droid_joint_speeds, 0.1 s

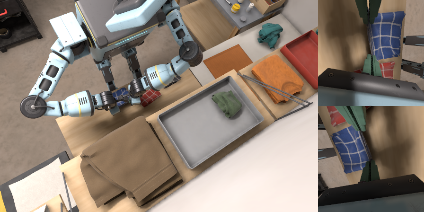R joints 102 59 -105 134 73 -67 -10, 316 -200 812, -8 18 -98, 99 -6 -9, 3. L joints 122 -6 -120 101 -81 49 172, 320 -100 815, -14 -14 -98, -95 31 9, 3. Torso joints 422. Base. Camera 746 -314 1988, -25 27 -93, 53 84 10

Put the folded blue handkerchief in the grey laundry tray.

[0.26, 0.10, 0.19, 0.36, 0.14, -0.22, 0.28, 0.95, 0.73, -0.14, -0.12, 0.30, 0.44, -0.30, 0.02, 0.96, -0.017, 0.000, 0.000, 0.00]
